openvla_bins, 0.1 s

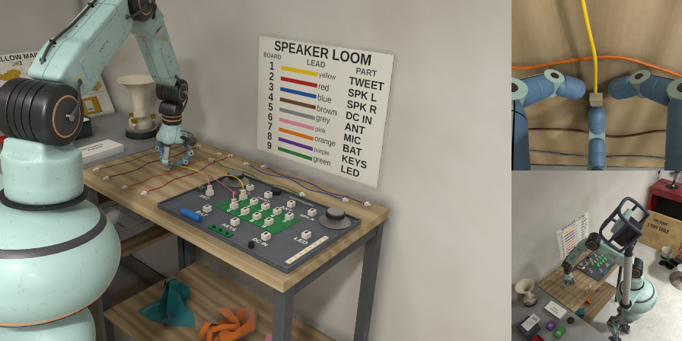R -265 -13 1555, -7 89 44, -93 9 -35, 26, tips 0 -21 132, 18 11 132, -18 11 132. Base. Camera 603, 2 -92 -39

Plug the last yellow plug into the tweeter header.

128 128 128 128 128 128 44 128 128 128 128 128 128 129 127 128 128 128 128
